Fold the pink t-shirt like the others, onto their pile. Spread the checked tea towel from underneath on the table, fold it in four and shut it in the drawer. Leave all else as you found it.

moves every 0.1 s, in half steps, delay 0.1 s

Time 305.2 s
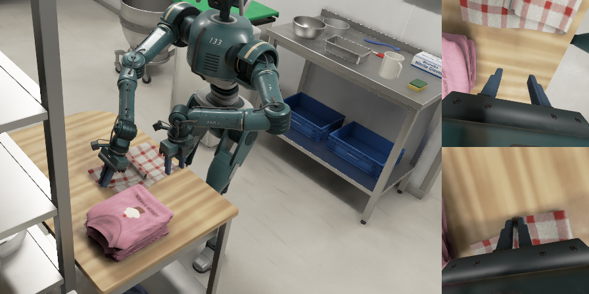C536 R432773551470590470433502574011e442696638 L492745549500600500572500569050e566677544

R501510502502500499504
R503510501
hold
R501510502500500500490
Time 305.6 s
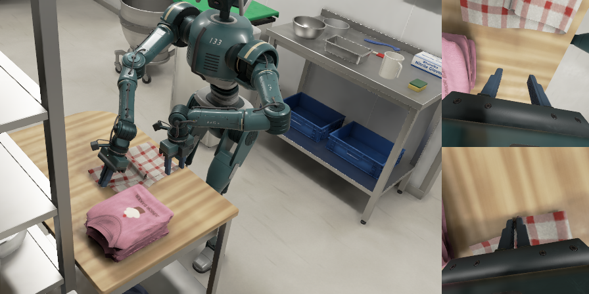C536 R432773551469591471433501574007e443696637 L492745549500600500572500569050e566677544

hold
hold
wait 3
R503500501
R503490501
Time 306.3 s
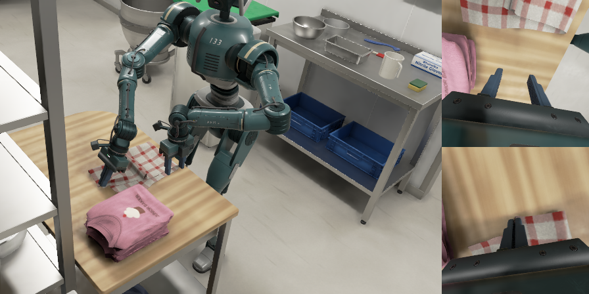C536 R431773551469590470433501574002e442696638 L492745549500600500572500569050e566677544

R499476503502500499500e485478501
R494462507e477470502
R490458508501500497500e472468506
R491460510502500495500
